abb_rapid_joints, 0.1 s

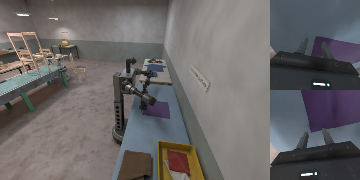R joints 81 29 -126 133 -58 -39 95, 320 -199 50, 9 10 -99, 100 0 9, 48. L joints 72 42 -118 135 -51 -40 76, 303 201 47, 8 -24 -97, 100 -1 9, 48. Torso joints 813. Base. Camera 372 -1493 1180, -13 85 -50, 99 16 2
T_ROB_R: MoveAbsJ [80.5,29.1,-125.7,133.2,-58.0,-38.8,95.4], vmax, fine, tool0;
T_ROB_R: g_MoveTo 47.6;
T_ROB_L: MoveAbsJ [72.0,42.1,-117.7,134.6,-50.6,-40.2,76.2], vmax, fine, tool0;
T_ROB_L: g_MoveTo 48.0;
Set_torso [813.1];
Set_base [0.0,0.0,0.0];

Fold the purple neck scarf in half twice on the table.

T_ROB_R: MoveAbsJ [84.3,25.9,-125.5,133.9,-61.5,-33.1,101.3], vmax, fine, tool0;
T_ROB_L: MoveAbsJ [78.9,33.6,-120.2,135.6,-60.5,-35.8,93.0], vmax, fine, tool0;
T_ROB_L: g_MoveTo 46.5;
Set_base [0.1,0.0,0.0];
